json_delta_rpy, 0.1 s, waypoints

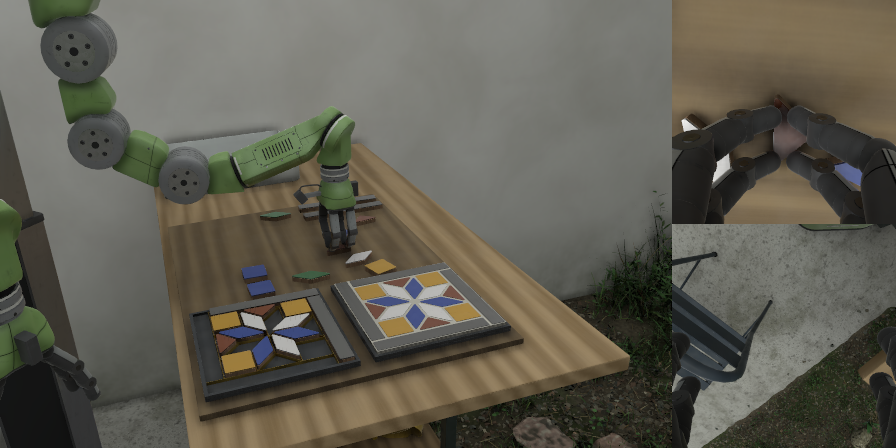R 446 -267 137, 0 0 -100, 0 100 0, 126, tips 18 -74 147, 18 74 147, -18 74 147, -18 -74 147. L 432 478 35, 0 0 -100, -76 65 0, 3, tips 19 10 145, 18 -10 145, -18 -10 145, -18 10 146. Base. Camera 1056 -575 630, -47 78 -41, 87 49 -5

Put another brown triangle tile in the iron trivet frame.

{"right": {"position": {"x": 0.1, "y": -0.4, "z": -0.3}, "rotation": {"roll": 0.0, "pitch": -0.1, "yaw": 0.0}}, "left": {"position": {"x": 0.1, "y": 0.4, "z": 10.2}, "rotation": {"roll": 0.0, "pitch": 0.0, "yaw": -0.1}, "grip": 0.00, "thumb": {"thumb_x": -1.0, "thumb_y": -6.0, "thumb_z": -2.0}, "index": {"index_x": 0.0, "index_y": 10.6, "index_z": -4.0}, "middle": {"middle_x": 0.0, "middle_y": 10.1, "middle_z": -4.0}, "ring": {"ring_x": 0.0, "ring_y": -12.0, "ring_z": -5.0}}, "base": {"forward": 0.3, "left": 0.7, "turn_left": 0.0}}
